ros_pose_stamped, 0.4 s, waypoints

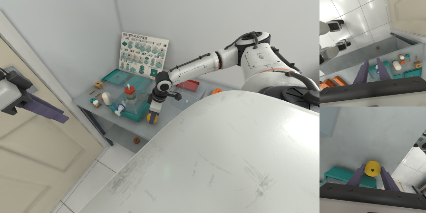R 404 -321 43, 18 11 -98, -49 87 0, 56. L 526 -13 260, 0 -26 -97, 100 3 -1, 30. Base. Head -49 49. Camera 122 -59 570, 44 -50 -75, -75 -66 0
right_pose: {position: {x: 0.4037, y: -0.3205, z: 0.0431}, orientation: {x: -0.253, y: 0.962, z: 0.029, w: 0.102}}
right_gripper: {position: 0.0565}
left_pose: {position: {x: 0.5256, y: -0.0130, z: 0.2603}, orientation: {x: 0.689, y: 0.712, z: -0.093, w: 0.092}}
left_gripper: {position: 0.0299}
base: {forward: 0.0000, left: 0.0000, turn_left: 0.000}
head: {pan: -0.850, tilt: 0.848}

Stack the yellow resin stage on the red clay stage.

right_pose: {position: {x: 0.4145, y: -0.3195, z: 0.1862}, orientation: {x: -0.249, y: 0.963, z: 0.026, w: 0.100}}
right_gripper: {position: 0.0508}
left_pose: {position: {x: 0.5255, y: -0.0129, z: 0.2604}, orientation: {x: 0.689, y: 0.712, z: -0.093, w: 0.093}}
